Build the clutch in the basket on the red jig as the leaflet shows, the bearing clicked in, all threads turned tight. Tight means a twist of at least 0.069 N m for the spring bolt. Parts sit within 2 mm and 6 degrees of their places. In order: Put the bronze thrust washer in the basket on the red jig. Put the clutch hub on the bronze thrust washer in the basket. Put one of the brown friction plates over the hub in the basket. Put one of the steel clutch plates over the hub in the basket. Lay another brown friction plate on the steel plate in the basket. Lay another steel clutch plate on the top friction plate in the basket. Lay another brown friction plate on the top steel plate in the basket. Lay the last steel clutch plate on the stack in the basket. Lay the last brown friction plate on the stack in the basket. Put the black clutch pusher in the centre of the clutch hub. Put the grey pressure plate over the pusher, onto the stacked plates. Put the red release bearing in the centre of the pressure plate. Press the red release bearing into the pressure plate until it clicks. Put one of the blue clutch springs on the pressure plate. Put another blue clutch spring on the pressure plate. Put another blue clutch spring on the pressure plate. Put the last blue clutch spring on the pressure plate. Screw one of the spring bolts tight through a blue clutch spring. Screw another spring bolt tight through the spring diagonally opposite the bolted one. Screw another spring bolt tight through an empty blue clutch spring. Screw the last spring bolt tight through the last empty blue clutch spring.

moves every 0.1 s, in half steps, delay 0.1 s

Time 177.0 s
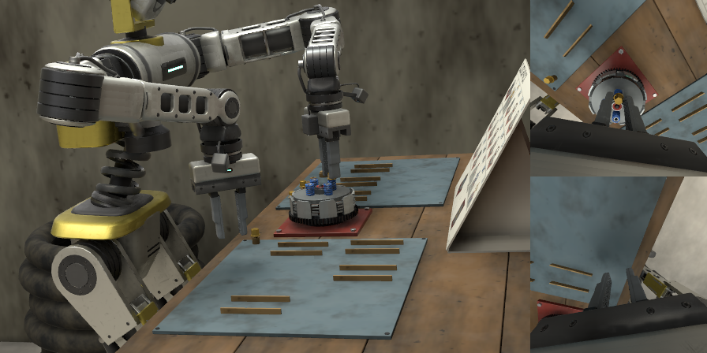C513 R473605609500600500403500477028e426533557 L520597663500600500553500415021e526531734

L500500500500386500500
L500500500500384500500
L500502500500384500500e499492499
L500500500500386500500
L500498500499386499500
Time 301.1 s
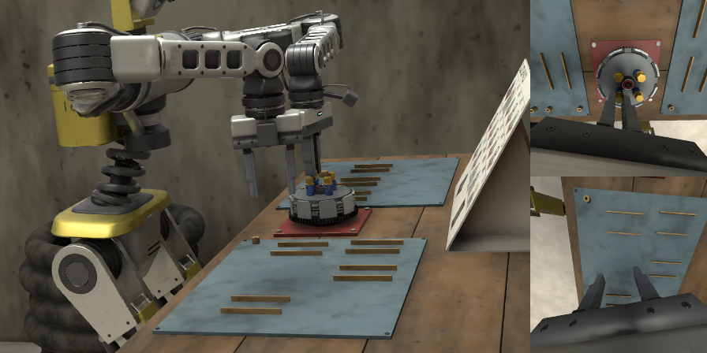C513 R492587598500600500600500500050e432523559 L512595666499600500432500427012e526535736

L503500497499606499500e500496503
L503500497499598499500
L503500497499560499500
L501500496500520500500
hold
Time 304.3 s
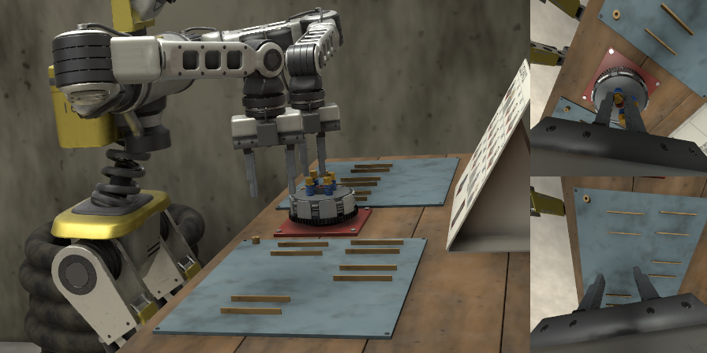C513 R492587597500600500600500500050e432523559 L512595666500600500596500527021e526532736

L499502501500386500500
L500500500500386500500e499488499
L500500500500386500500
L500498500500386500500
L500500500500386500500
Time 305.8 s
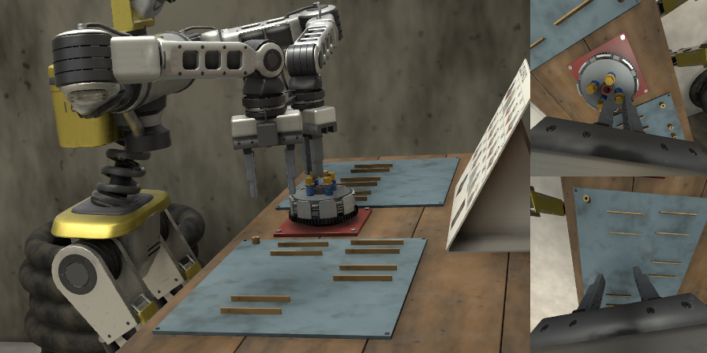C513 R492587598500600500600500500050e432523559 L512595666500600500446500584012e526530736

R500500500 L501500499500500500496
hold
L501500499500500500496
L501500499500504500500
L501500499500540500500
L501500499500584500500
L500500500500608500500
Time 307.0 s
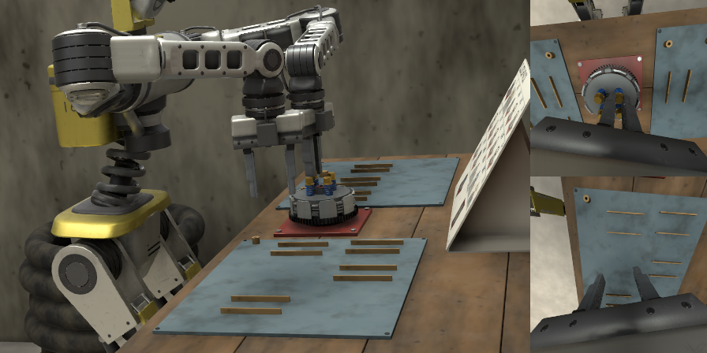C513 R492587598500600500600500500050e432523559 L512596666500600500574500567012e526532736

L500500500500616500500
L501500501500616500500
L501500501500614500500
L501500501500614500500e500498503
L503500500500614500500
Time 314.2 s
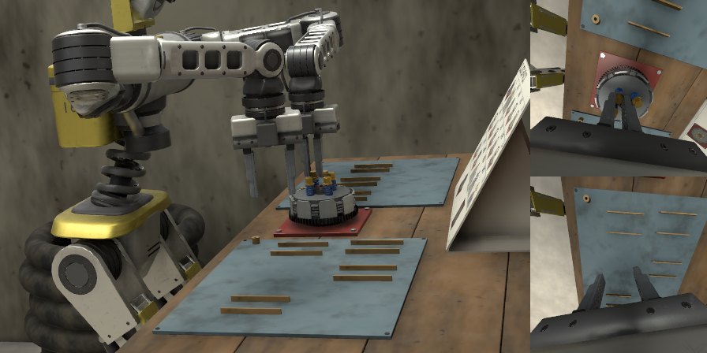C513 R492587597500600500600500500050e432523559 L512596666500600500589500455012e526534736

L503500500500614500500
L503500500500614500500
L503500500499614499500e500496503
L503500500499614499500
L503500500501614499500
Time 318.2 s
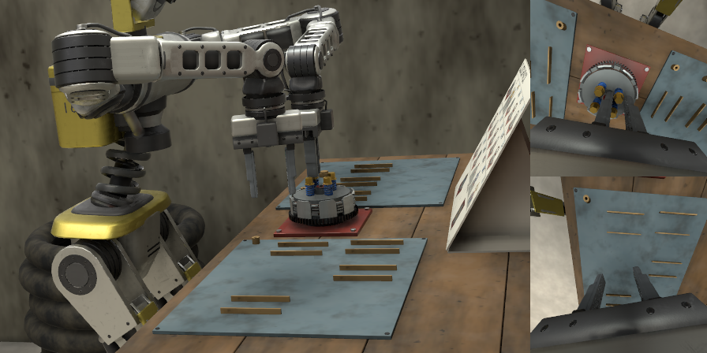C513 R492587598500600500600500500050e432523559 L512596666500600500499500600021e526531736

L500500500500388500500e499490496
L500500500500424500500
L500500500500470500494
hold
L500500500500500500495
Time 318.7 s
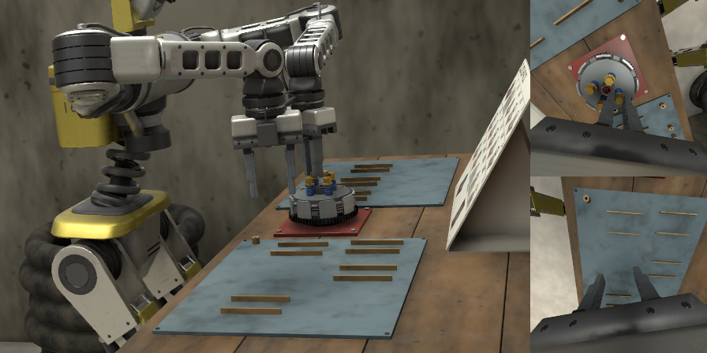C513 R492587598500600500600500500050e432523559 L512596666500600500445500584015e526530736

hold
L501500499500502500496
hold
L501500499500504500496
L501500499500538500500
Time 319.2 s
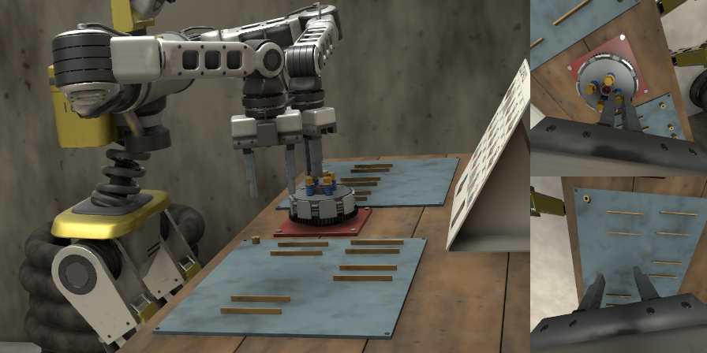C513 R492587598500600500600500500050e432523559 L512596666500600500447500585012e526530736

L501500499500584500500
L501500499500610500500
L501500499500616500500
L501500499500614500500
L500500500499614499500
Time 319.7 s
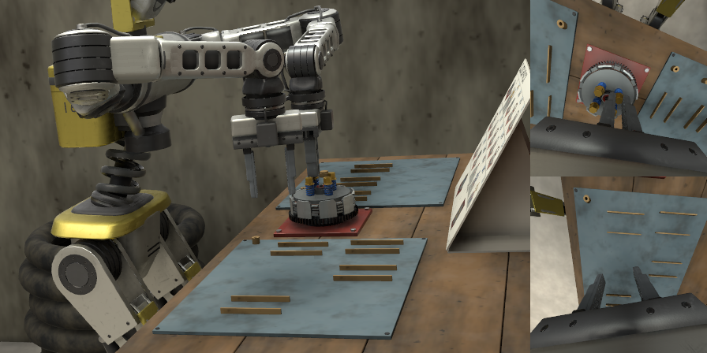C513 R492587598500600500600500500050e432523559 L512596666499600500539500592012e526532736

L500500500499614499500e500498503
L501500499500614500500
L501500499500614500500
L501500499500614500500
L501500499499614499500
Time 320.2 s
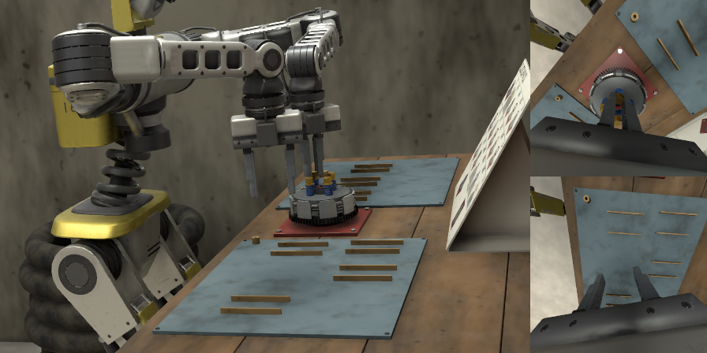C513 R492587598500600500600500500050e432523559 L512596666499600500600501508012e526533736

L501500499499614499500
L503500500500614500500
L503500500500616500500
L503500500499616499500e500496503
L501500499499614499500
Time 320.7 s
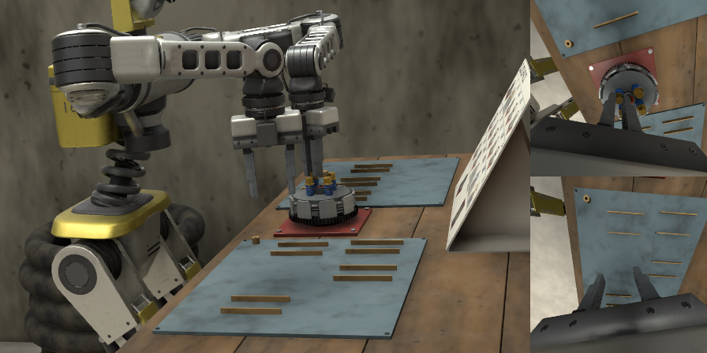C513 R492587598500600500600500500050e432523559 L512596666500600500553500415012e526534736

L501500499500614500500
L503500500500614500500
L503500500499614499500
L501500499499614499500
L501500499500614500500
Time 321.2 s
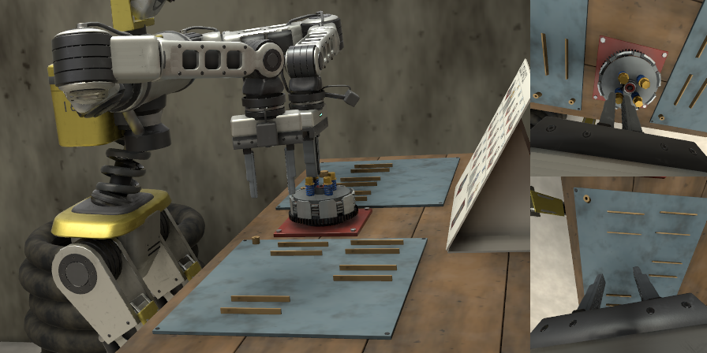C513 R492587598500600500600500500050e432523559 L512596666500600500449500414012e526535736

L501500499500614500500
L501500499499614499500
L501500499499612499500
L501500499500576500500
hold
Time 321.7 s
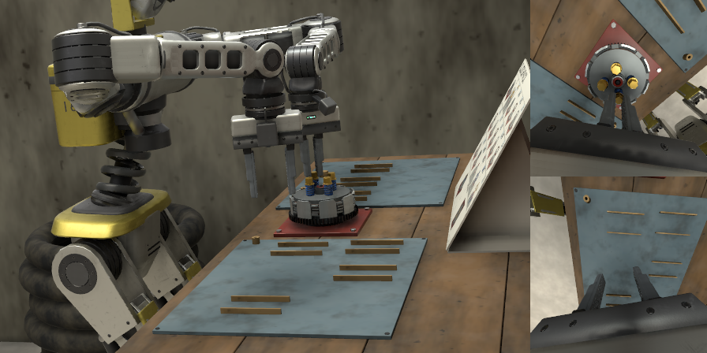C513 R492587598500600500600500500050e432523559 L512596666500600500400500493012e527536736

L501500499499504499500
hold
L501500499500500500510
L501500499500500500509
L500500500500496500500
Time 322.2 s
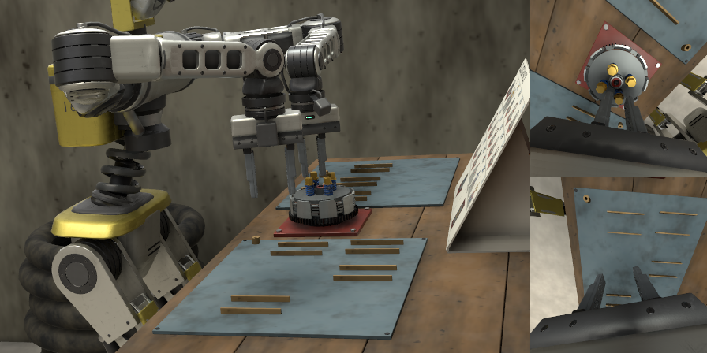C513 R492587597500600500600500500050e432523559 L512596666500600500400500495021e527536736

L500500500500460500500e500492503
L500500500500414500500
L500500500500392500500
L499500501500388500500
L500500500500386500500
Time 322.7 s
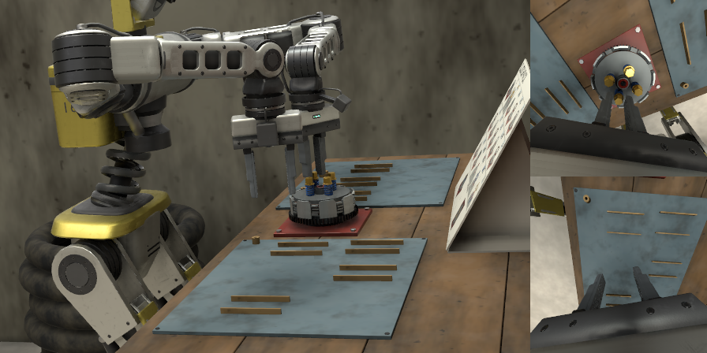C513 R492587598500600500600500500050e432523559 L512596666500600500430500428021e526535736

L500500500500384500500
L500500500500386500500e500492503
L500500500500386500500
L500500500500386500500
L500500500500386500500
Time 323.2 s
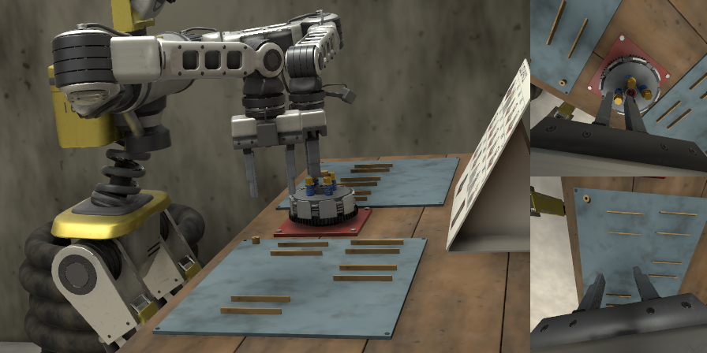C513 R492587598500600500600500500050e432523559 L512596666500600500531500405021e526534736

L500500500500386500500
L500500500500386500500
L500500500500386500500e500492503
L500500500500386500500
L500500500500386500500
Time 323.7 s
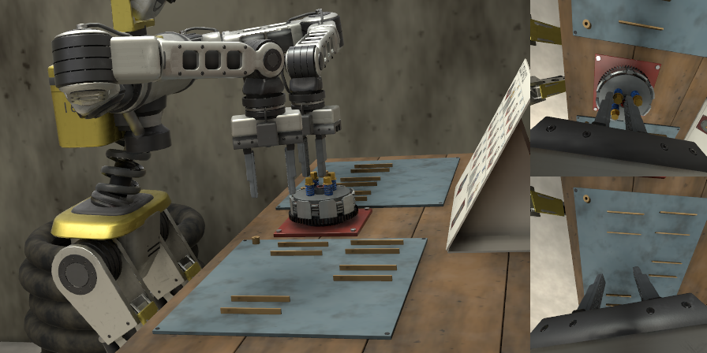C513 R492587598500600500600500500050e432523559 L512596666500600500599500484021e526533736

L500500500500384500500
L500500500500384500500
L500500500500386500500e499488499
L500500500500386500500
L500500500500386500500
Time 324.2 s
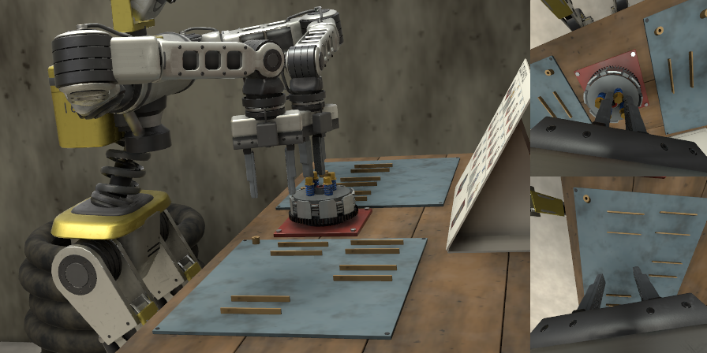C513 R492587598500600500600500500050e432523559 L512596666500600500559500580021e526532736

L500500500500386500500
L500500500500386500500
L500500500500386500500
L500500500500390500500
L500500500500424500500
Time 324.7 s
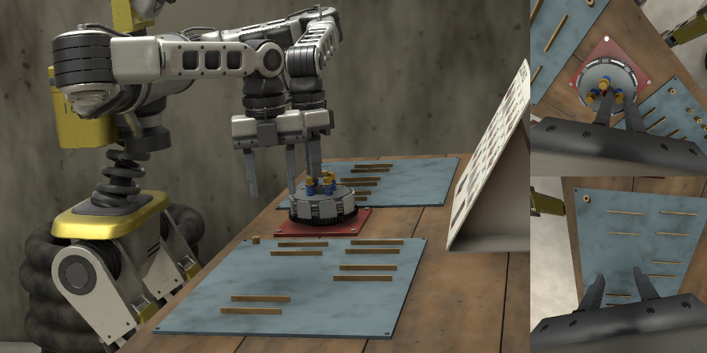C513 R492587598500600500600500500050e432523559 L512596666500600500457500590021e526531736

L500500500500470500494
hold
L500500500500500500495
hold
L501500499500500500496
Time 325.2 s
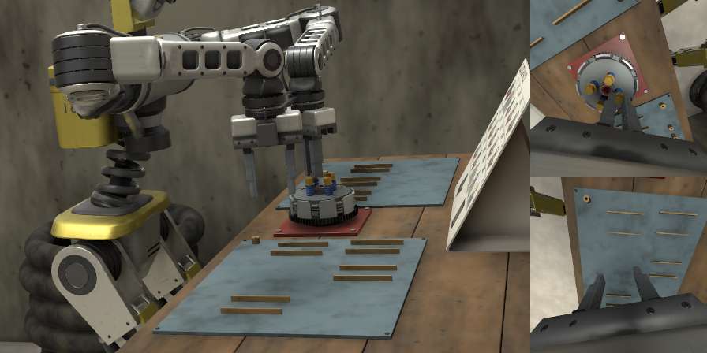C513 R492587598500600500600500500050e432523559 L512596666500600500446500584012e526531736

hold
L501500499500504500496
L501500499500540500500
L501500499500586500500
L501500499500608500500
L500500500500614500500e500498500
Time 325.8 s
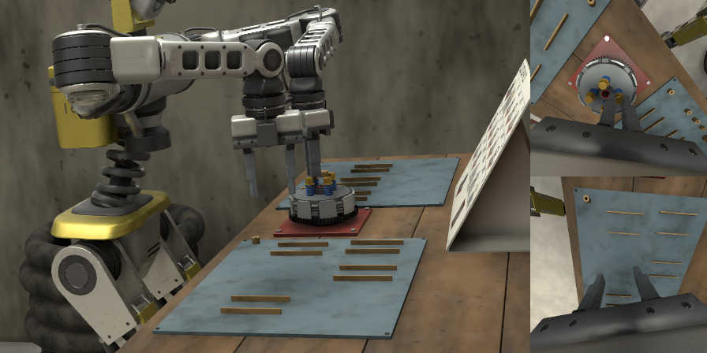C513 R492587598500600500600500500050e432523559 L512596666500600500496500600012e526532736

L500500500500614500500
L500500500500614500500
L500500500500614500500
L500500500500614500500
L500500500500614500500
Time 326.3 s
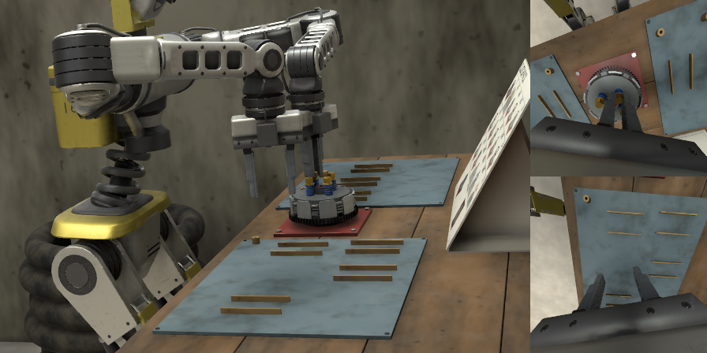C513 R492587598500600500600500500050e432523559 L512596666500600500587500550012e526533736

L500500500499616499500
L500500500500616500500e500498500
L501500501500614500500
L503500500500614500500
L503500500500614500500
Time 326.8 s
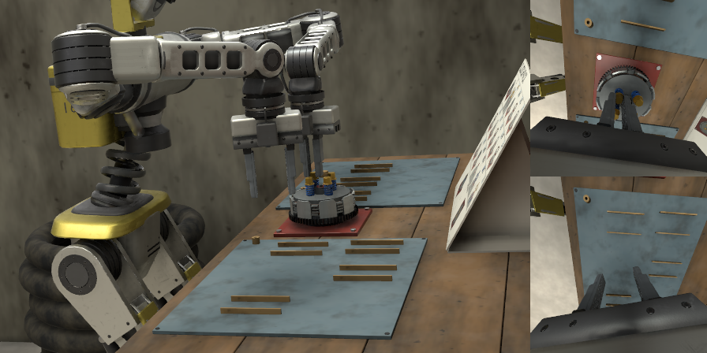C513 R492587598500600500600500500050e432523559 L512596666500600500584500446012e526534736

L503500500500614500500
L503500500500614500500
L503500500500614500500
L503500500499614499500e500496503
L503500500499614499500
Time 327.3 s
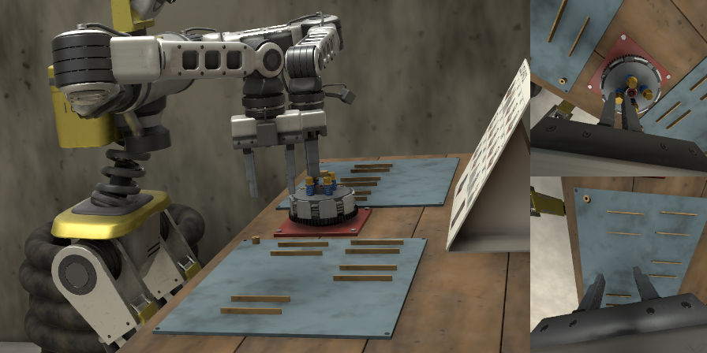C513 R492587598500600500600500500050e432523559 L512596666500600500491500400012e526535736

L501500499500614500500
L501500499500614500500
L501500499500614500500
L501500499500614500500
L501500499499612499500
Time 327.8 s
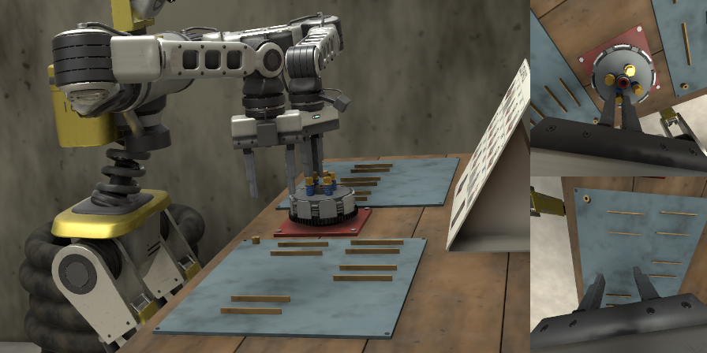C513 R492587598500600500600500500050e432523559 L512596666500600500407500462012e526536736

L501500499499576499500
L501500499500528500500
hold
hold
L501500499500500500510
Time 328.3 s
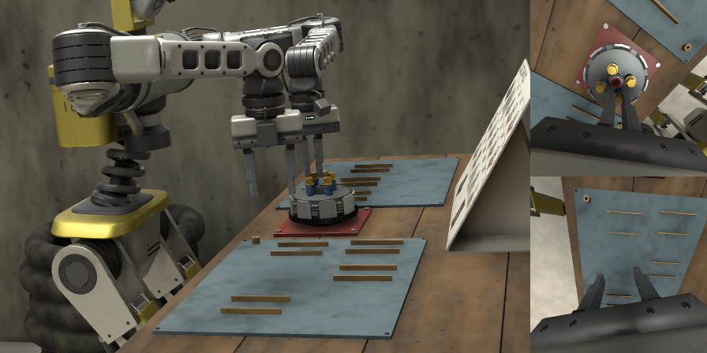C513 R492587598500600500600500500050e432523559 L512596666500600500400500495012e526536736

L501500499500500500509
hold
hold
L500500500500482500500
L500500500500438500500e500492503
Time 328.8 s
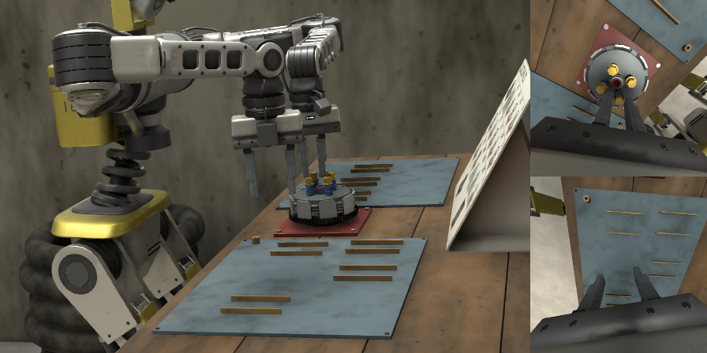C513 R492587598500600500600500500050e432523559 L512596666500600500401500490021e527536736

L500500500500400500500
L500500500500388500500
L500500500500386500500
L500500500500386500500
L500500500500386500500
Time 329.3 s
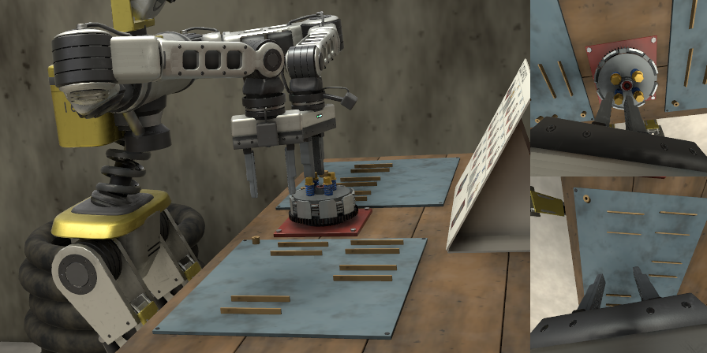C513 R492587598500600500600500500050e432523559 L512596666500600500457500410021e526535736

L500500500500386500500e500494500
L500500500500384500500
L500500500500384500500
L500502500500386500500
L500500500500386500500e500492503
